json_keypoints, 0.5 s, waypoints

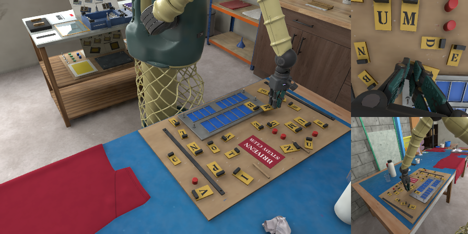R 742 -118 79, 3 0 -100, -53 -85 -2, 11. Base. Camera 1056 -1213 845, -50 58 -64, 76 65 0
{"arm": {"points": [738.2, -118.2, 198.6, 750.5, -104.4, 79.0, 734.0, -131.0, 78.3]}, "base": [0.0, 0.0, 0.000]}

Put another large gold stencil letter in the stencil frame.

{"arm": {"points": [687.3, -161.3, 198.9, 702.7, -164.6, 79.5, 683.2, -169.1, 78.8]}, "base": [-0.1, 0.0, 0.000]}
